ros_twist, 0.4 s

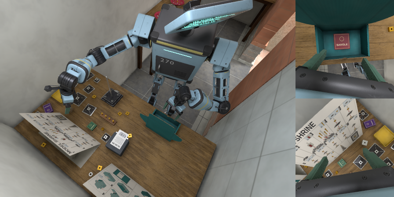R 591 -532 304, 29 -32 -90, -70 -71 2, 99. L 361 75 161, 28 -18 -94, -51 -86 2, 100. Base. Camera 845 17 1116, -49 -11 -86, -32 95 6

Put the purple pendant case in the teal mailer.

right_twist: {linear: {x: 0.000, y: 0.000, z: 0.000}, angular: {x: 0.00, y: 0.00, z: 0.00}}
right_gripper: {position: 0.099}
left_twist: {linear: {x: 0.000, y: 0.000, z: 0.000}, angular: {x: 0.00, y: 0.00, z: 0.00}}
left_gripper: {position: 0.100}
cmd_vel: {linear: {x: 0.000, y: -0.059}, angular: {z: -0.004}}
